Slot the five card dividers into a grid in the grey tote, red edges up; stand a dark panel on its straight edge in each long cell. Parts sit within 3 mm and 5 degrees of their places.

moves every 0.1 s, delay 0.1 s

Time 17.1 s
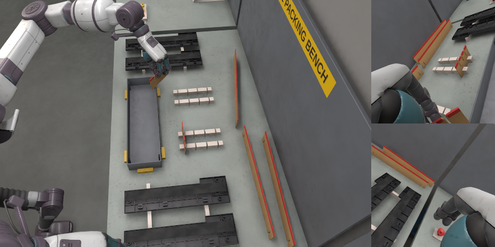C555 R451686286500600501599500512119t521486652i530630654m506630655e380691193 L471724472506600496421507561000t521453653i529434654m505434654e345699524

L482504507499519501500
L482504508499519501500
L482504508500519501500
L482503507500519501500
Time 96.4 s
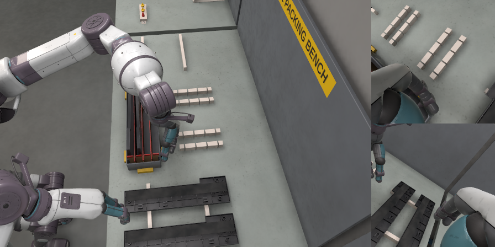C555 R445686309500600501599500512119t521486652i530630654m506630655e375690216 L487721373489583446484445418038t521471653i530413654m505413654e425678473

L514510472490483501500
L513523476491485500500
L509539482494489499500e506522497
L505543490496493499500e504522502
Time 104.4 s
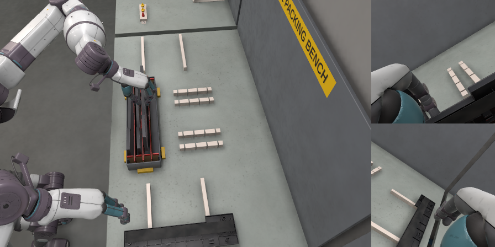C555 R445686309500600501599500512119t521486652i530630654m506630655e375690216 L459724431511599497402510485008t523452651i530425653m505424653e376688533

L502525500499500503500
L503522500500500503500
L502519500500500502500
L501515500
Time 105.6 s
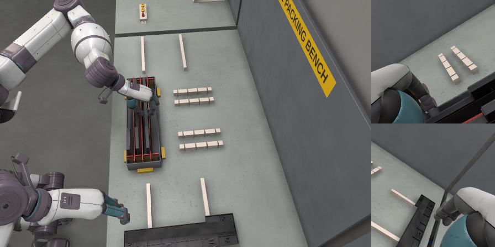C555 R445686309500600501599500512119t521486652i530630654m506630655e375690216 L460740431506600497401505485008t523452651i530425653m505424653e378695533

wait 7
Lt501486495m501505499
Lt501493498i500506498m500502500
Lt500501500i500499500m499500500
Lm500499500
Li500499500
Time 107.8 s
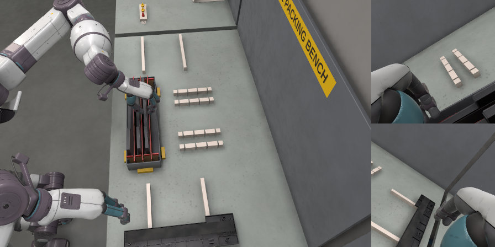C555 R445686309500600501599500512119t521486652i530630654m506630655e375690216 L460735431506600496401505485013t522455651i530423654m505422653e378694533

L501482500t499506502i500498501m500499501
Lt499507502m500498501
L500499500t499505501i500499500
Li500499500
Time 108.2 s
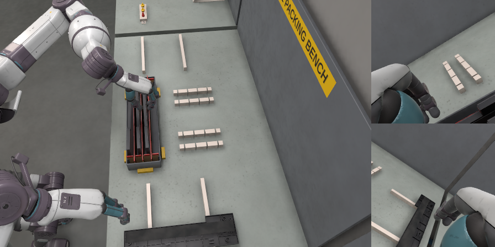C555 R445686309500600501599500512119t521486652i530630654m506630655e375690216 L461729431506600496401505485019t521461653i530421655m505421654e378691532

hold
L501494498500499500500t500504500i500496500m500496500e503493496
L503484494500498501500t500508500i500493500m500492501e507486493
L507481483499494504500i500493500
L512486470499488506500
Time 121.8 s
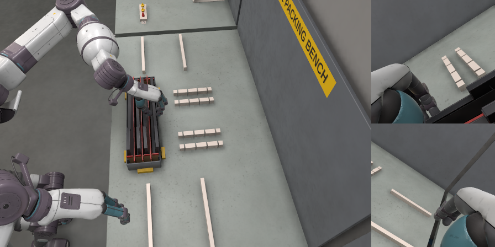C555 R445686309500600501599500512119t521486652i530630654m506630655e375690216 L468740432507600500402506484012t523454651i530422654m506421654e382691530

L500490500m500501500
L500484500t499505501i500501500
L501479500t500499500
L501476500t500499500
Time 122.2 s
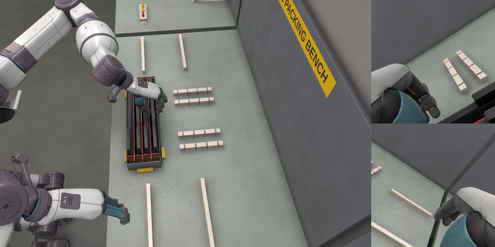C555 R445686309500600501599500512119t521486652i530630654m506630655e375690216 L468735432507600500402506484018t522460652i530422654m506421654e382690530

L500482500t500501500e499491499
L500492500i500499500e498492500
Lt500503500e499496500
hold
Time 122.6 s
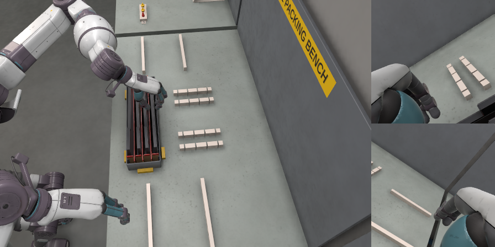C555 R445686309500600501599500512119t521486652i530630654m506630655e375690216 L468729432507600500402506484018t522460652i530423654m506422654e381687529

Lt500502501
L497498500t500505501i500496500m500496500
L491491499500500501500t500508500i500492500m500493500
L483483499500501501500t500509500i500491500m500491500
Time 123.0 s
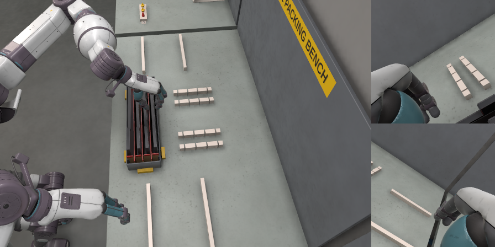C555 R446686309500600501599500512119t521486652i530630654m506630655e375690216 L468729432506600500402506484024t522464653i530420654m506420654e381686529

L475475498500501502500
L470470497500501502500
L467468496500502503500e488485504
L467468497500502503500e487483503
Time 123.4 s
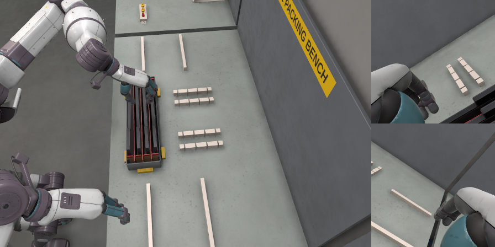C555 R445686309500600501599500512119t521486652i530630654m506630655e375690216 L456718431504600500401504486039t521472653i530412654m506412654e378683531

L468469497500501503500e489484502
L472473497500501503500e493488500
L479480497e500499500
L488488498500501502500e503504500
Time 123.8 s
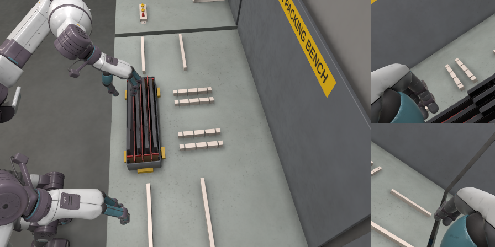C555 R445686309500600501599500512119t521486652i530630654m506630655e375690216 L443706430501600500401501488040t521472653i530412654m506412654e373677532

L496495499e504504499
L499499500e502500498
hold
hold
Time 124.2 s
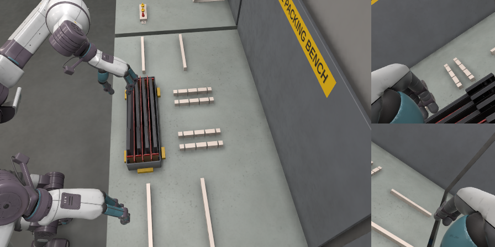C555 R446686309500600501599500512119t521486652i530630654m506630655e375690216 L441704429500600500401500488040t521472653i530412654m506412654e374678531

hold
hold
hold
hold
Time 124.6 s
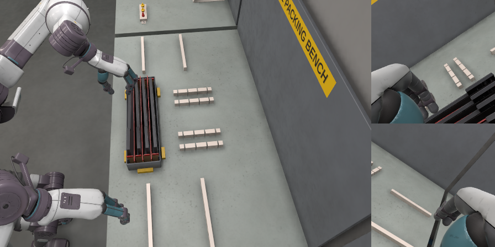C555 R445686309500600501599500512119t521486652i530630654m506630655e375690216 L441704429500600500401500488040t521472653i530412654m506412654e374678531

hold
hold
hold
hold
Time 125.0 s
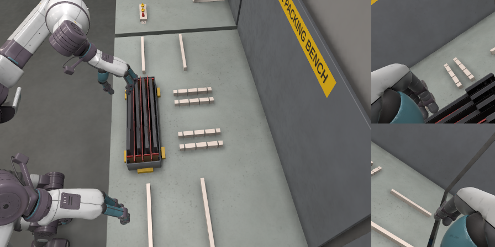C555 R445686309500600501599500512119t521486652i530630654m506630655e375690216 L441704429500600500401500488040t521472653i530412654m506412654e374678531

done
